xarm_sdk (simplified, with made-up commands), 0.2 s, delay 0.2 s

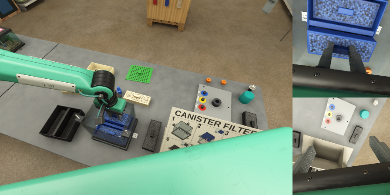R 457 -472 464, 0 0 -100, 0 -100 0, 110. L 415 66 93, -1 1 -100, 48 88 0, 31. Base. Camera 125 -16 633, 55 -11 -83, -19 -98 0
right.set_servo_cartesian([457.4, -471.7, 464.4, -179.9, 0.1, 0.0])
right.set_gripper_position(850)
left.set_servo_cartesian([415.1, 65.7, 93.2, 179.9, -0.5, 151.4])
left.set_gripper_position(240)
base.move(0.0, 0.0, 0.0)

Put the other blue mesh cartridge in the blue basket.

right.set_servo_cartesian([457.3, -471.6, 464.5, -180.0, 0.1, 0.0])
left.set_servo_cartesian([414.8, 65.3, 87.2, 180.0, -0.5, 151.4])
left.set_gripper_position(169)
